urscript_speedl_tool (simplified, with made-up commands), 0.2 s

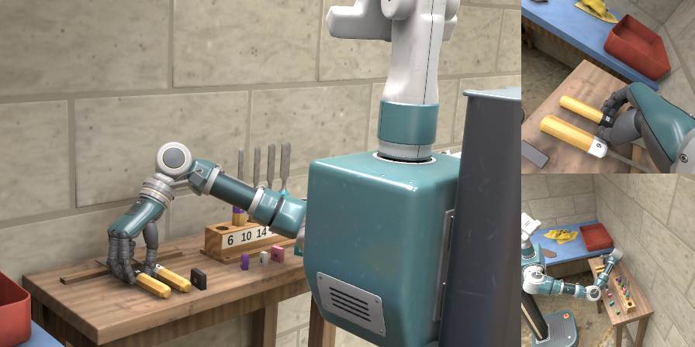R -202 483 1163, 9 98 -16, -73 -4 -68, 22, tips 15 26 125, 24 63 126, 6 65 125, -10 40 66, -21 39 60. Base. Camera 502, 1 24 97, 100 -5 0

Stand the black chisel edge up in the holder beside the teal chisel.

speedl(in_tool([0.000, 0.000, 0.000, 0.00, 0.00, 0.00]), a=5)
rq_move(243)
set_thumb([0.007, 0.079, -0.022])
set_index([-0.006, -0.026, -0.010])
set_middle([-0.002, -0.036, -0.011])
set_ring([0.000, 0.002, -0.012])
set_little([-0.001, -0.002, -0.008])
set_base([0.000, 0.000, 0.00])
